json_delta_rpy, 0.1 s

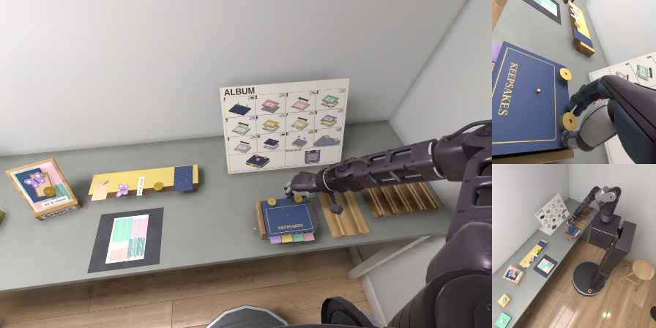R 416 -253 930, 1 0 -100, 63 78 1, 26, tips 8 20 104, 20 58 105, 5 58 105, -8 33 51, -18 33 45. Base. Camera 121 -21 1576, 57 -14 -81, -24 -97 0

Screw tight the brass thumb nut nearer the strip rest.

{"arm": {"position": {"x": -0.1, "y": -0.8, "z": -0.4}, "rotation": {"roll": 0.0, "pitch": 0.0, "yaw": 11.1}, "grip": 0.26, "thumb": {"thumb_x": 4.7, "thumb_y": 4.1, "thumb_z": 1.0}, "index": {"index_x": 0.0, "index_y": -8.2, "index_z": 1.0}, "middle": {"middle_x": 0.0, "middle_y": -3.6, "middle_z": -0.1}, "ring": {"ring_x": 0.1, "ring_y": 1.0, "ring_z": 4.7}, "little": {"little_x": 0.9, "little_y": -1.0, "little_z": 4.9}}}
